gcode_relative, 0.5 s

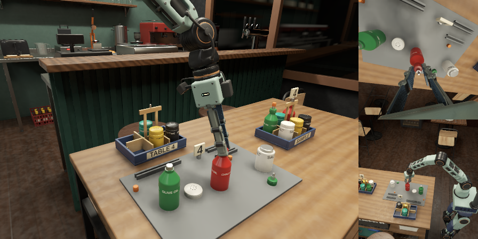R 591 -132 140, 17 -25 -95, 85 53 1, 26. Base. Camera 181 -465 416, 57 73 -37, 79 -61 2

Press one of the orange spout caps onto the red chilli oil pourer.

G91 G1 X0.0 Y0.1 Z-1.2 A0.0 B0.0 C0.0 S40.8
